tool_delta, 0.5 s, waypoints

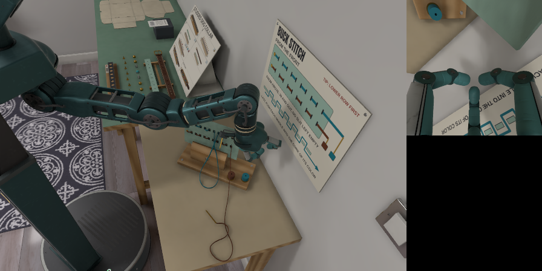R 233 685 582, 60 75 27, 55 -64 54, 16, tips 0 -17 137, 15 8 137, -14 8 136. Base. Camera 889, 3 74 67, 100 -4 0

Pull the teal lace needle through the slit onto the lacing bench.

R500466524474514568499t500501500i500500500m500500500 B500500500
